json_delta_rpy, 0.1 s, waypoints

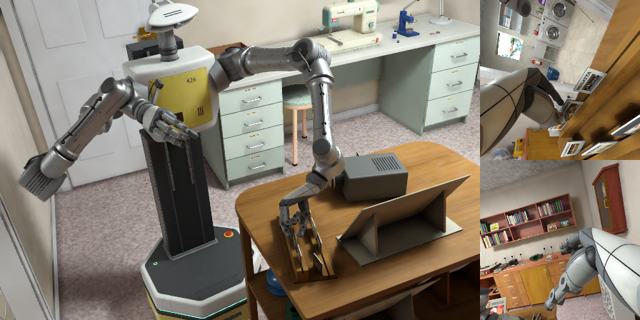R 572 -137 413, 63 63 -46, 78 -46 43, 104, tips 9 -10 133, 25 112 135, 7 113 135, -11 113 131. L 728 75 87, 46 -29 -84, 39 92 -11, 7, tips 16 -34 134, 17 -67 136, 7 -47 80, -11 -43 71. Base. Camera 1604 -479 955, -78 36 -51, 46 88 -8

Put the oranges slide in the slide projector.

{"right": {"position": {"x": 0.0, "y": 0.3, "z": 0.0}, "rotation": {"roll": 0.0, "pitch": -0.1, "yaw": 0.0}}, "left": {"position": {"x": -0.1, "y": 0.1, "z": 0.0}, "rotation": {"roll": -0.1, "pitch": -0.1, "yaw": 0.4}, "grip": 0.00, "thumb": {"thumb_x": 1.0, "thumb_y": -6.0, "thumb_z": 0.0}, "index": {"index_x": 1.0, "index_y": 6.0, "index_z": 0.0}, "middle": {"middle_x": -0.1, "middle_y": 0.1, "middle_z": -0.2}, "ring": {"ring_x": -0.1, "ring_y": -0.1, "ring_z": -0.9}}, "base": {"forward": 0.5, "left": -0.8, "turn_left": 0.0}}
